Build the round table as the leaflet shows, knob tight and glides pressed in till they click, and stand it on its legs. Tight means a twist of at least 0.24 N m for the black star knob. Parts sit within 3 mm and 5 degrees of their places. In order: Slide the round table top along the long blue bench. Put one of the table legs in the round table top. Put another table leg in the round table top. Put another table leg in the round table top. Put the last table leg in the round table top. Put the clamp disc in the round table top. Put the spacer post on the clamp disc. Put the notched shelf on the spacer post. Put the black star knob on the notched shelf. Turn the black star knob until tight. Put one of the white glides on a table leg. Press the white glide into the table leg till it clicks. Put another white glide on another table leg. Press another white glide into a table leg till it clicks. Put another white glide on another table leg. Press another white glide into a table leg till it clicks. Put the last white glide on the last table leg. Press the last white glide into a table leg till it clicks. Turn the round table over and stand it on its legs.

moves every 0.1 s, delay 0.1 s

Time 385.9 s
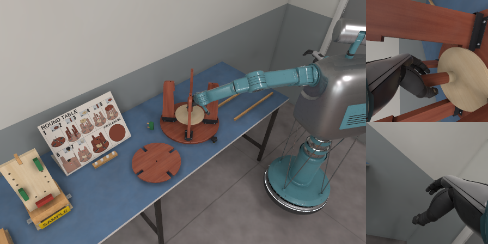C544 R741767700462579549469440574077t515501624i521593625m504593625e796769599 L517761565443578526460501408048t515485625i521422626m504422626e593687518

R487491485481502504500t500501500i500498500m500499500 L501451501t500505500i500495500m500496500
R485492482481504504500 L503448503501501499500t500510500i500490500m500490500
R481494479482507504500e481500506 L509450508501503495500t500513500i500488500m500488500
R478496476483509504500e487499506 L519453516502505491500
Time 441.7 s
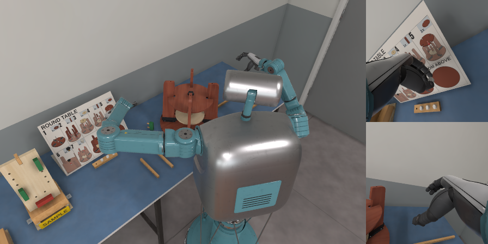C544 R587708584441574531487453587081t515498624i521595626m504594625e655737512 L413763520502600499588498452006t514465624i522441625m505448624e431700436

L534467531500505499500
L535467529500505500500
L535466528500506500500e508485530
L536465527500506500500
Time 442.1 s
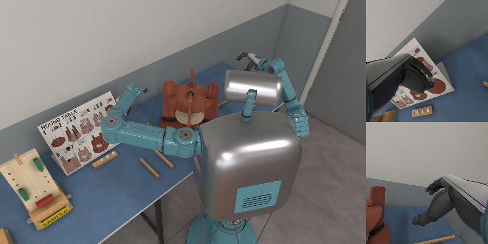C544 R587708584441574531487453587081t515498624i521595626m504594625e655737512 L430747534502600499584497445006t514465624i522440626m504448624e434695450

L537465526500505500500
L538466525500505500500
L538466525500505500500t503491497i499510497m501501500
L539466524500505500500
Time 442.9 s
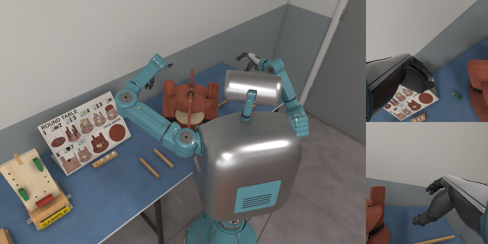C544 R587708584441574531487453587081t515498624i521595626m504594625e655737513 L460720553501600499575499434006t515466624i522441626m504448624e446683472

L546476522501506500500
L547483521501506501500
L545490520501505501500e531489523
L532507514500504500500
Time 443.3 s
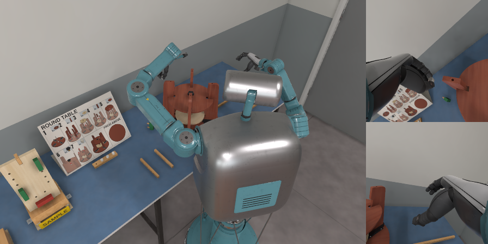C544 R587708584441574531487453587081t515498624i521595626m504594625e655737513 L481710563500600500569500428006t515466624i522441626m504449624e461677486

L517521507500502500500t502490497
L505520502t502488497i499511497m500501500
L501508501
Li499511496
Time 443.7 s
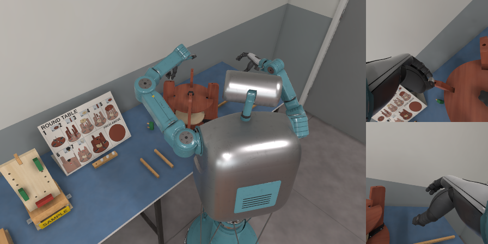C544 R587708584441574531487453587081t515498624i521595626m504594625e655737513 L488715566500600500567500426006t515465624i522441626m504449624e463679488

hold
hold
L500501500
L502502500
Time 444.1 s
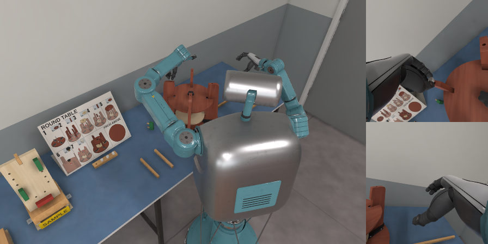C544 R587708584441574531487453587081t515498624i521595626m504594625e655737513 L488716567500600500567500426006t514465624i522441626m504449624e463679488

L502504500
L501505500
L500505500
L500504500
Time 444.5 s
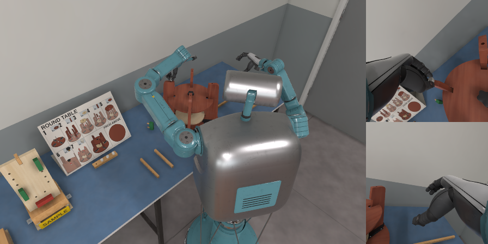C544 R587708584441574531487453587081t515498624i521595626m504594625e655737513 L489717567500600500567500426006t514465624i522441626m504449624e463680488

L500504500
L500506500
L500500500
hold
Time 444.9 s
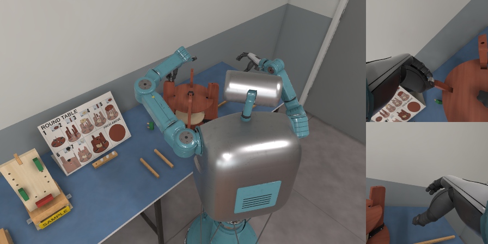C544 R587708584441574531487453587081t515498624i521595626m504594625e655737513 L489718566500600501567500426005t514465624i522441626m504449624e463680488

hold
hold
hold
hold
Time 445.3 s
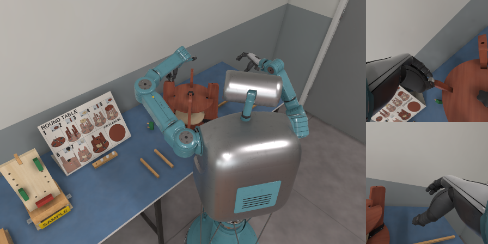C544 R587708584441574531487453587081t515498624i521595626m504594625e655737513 L489718566500600500567500426006t514466624i522441626m504449624e463680488

L500497502
L500494503
L500494502
hold
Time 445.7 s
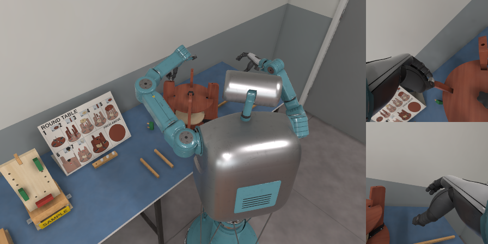C544 R587708584441574531487453587081t515498624i521595626m504594625e655737513 L489716567500600500567500426006t514466624i522441626m504449624e464680489

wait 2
L499501500
L498501499
L497503499
L498504499t504488496m500501499
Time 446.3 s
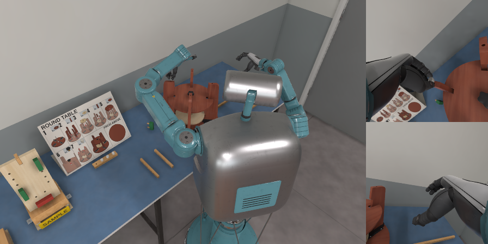C544 R587708584441574531487453587081t515498624i521595626m504594625e655737513 L488716567500600500567500426006t514466624i522441626m504449624e463680488

L499504500
L500504500
L500505500
L500505500
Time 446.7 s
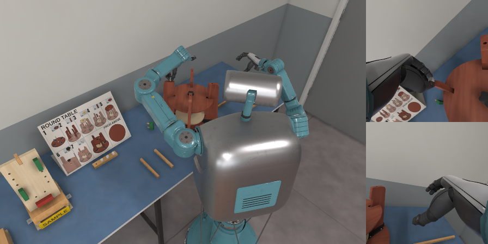C544 R587708584441574531487453587081t515498624i521595626m504594625e655737513 L488718567500600500567500426006t515465624i522441626m504449624e463680488

L500504500
hold
hold
hold
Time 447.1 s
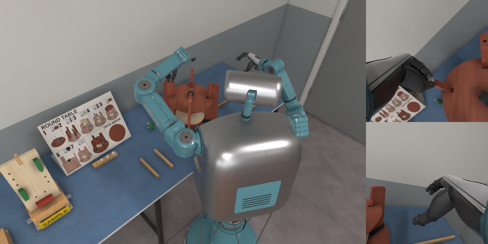C544 R587708584441574531487453587081t515498624i521595626m504594625e655737513 L488719567500600500567500426006t515466624i522441626m504449624e463681488

Lt501494498i499506498
Lt499500500i500501500
Lt500501500i500499500m500499500
Lt500501500i500498500m500498500
Lt501502500i500498500m500497500
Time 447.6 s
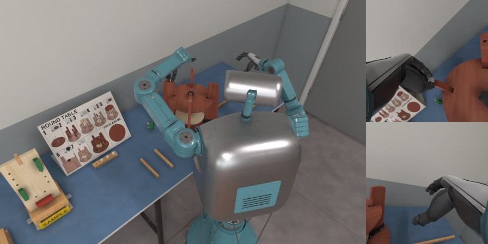C544 R587708584441574531487453587081t515498624i521595626m504594625e655737513 L488719567500600500567500426008t514468624i522440626m504449624e463681488

Lt501502500i500497500m500496501
Lt501505500i500496500m500489501
Lt500504500
Lt500501500m500493501
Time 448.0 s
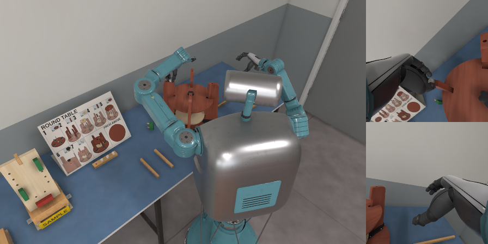C544 R587708584441574531487453587081t515498624i521595626m504594625e655737513 L488719567500600500567500426020t515472624i522435626m504439624e463681488

hold
Li499501499
Lm500499500
L499496500
L499489500
L497487503
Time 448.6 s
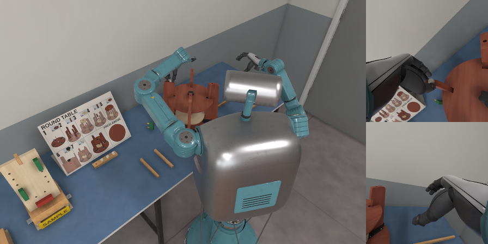C544 R587708584441574531487453587081t515498624i521595626m504594625e655737513 L488718567500600500567500426020t515471624i521436625m504436625e463680488

L493493507
L491500509
L493505507
L496507504
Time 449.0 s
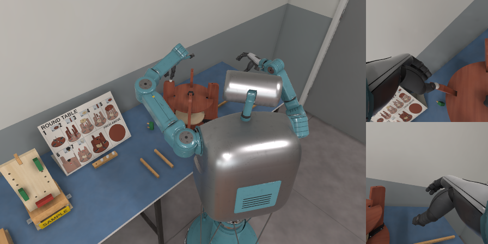C544 R587708584441574531487453587081t515498624i521595626m504594625e655737513 L485715569500600500567500426020t515471624i521436625m504436625e464680489

L498509501
L499510500
L499513500
L499515501
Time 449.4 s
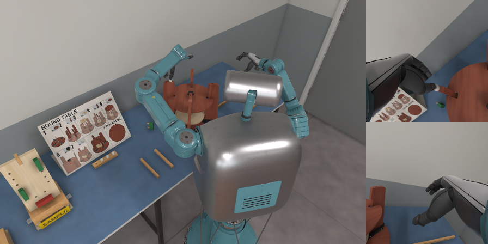C544 R587708583441574531487453587081t515498624i521595626m504594625e655737513 L485717570501600501567500426020t515471624i521436625m504436625e464681489

hold
hold
hold
L497499500t500501501
L493487499e500490497
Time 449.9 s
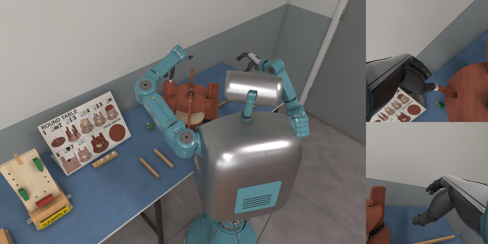C544 R587708583441574531487453587081t515498624i521595626m504594625e655737513 L485717570501600500567499426019t515470624i521436625m504436625e463682489

L478484491500498501500e489489488
L461489480500496501500
L451502474500494500500
L450512474500494500500
